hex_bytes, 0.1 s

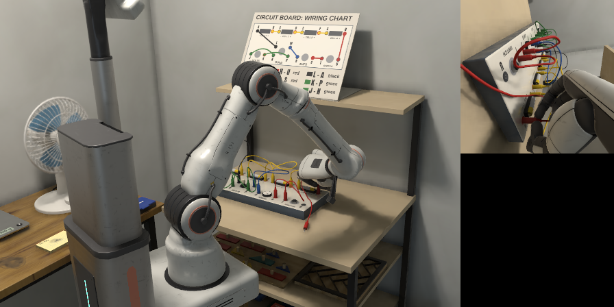R 278 710 1601, 30 70 65, -82 -16 55, 0, tips 24 53 154, 27 79 155, 9 63 94, -14 60 84, -31 57 77. Camera 1519, -2 34 94, 100 5 0

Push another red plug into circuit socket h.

7EF8037CD800800800F058017EA8037F98137FF80080080080180C8137FC80480E
